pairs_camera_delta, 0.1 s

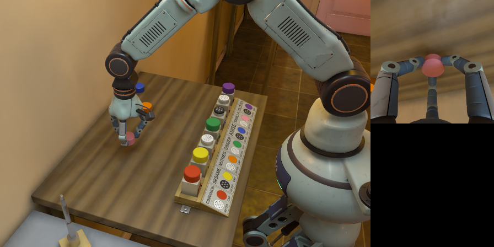R -171 37 1029, -5 79 61, -91 22 -35, 36, tips 0 -25 146, 23 13 146, -22 13 146. Base. Camera 1570, 4 -79 -61

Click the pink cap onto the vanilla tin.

position x=+48 y=-24 z=+16 rotation rx=+0.0 ry=-2.0 rz=-2.4 grip=-15 thumb thumb_x=+0 thumb_y=+20 thumb_z=-9 index index_x=-26 index_y=-16 index_z=-15 middle middle_x=+26 middle_y=-15 middle_z=-14 | base forward=+0 left=+0 turn_left=+0.0
